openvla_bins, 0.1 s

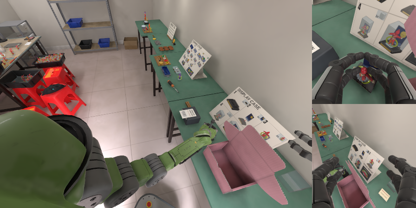R 496 126 373, 32 -29 90, 93 27 -25, 105, tips 18 -61 147, 18 60 147, -18 60 147, -18 -60 147. L 375 168 858, 54 -4 84, 76 45 -46, 0, tips 19 6 146, 18 -7 146, -18 -14 146, -18 14 146. Base. Head 27 48. Camera 847, 0 -67 -74

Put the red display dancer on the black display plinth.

128 128 128 128 128 128 212 128 128 128 128 128 128 128 128 128 128 128 128 128 128 128 128 128 128 0 128 128 128 128 128 128 128 128 128 128 128 128 128 128 128 128 128
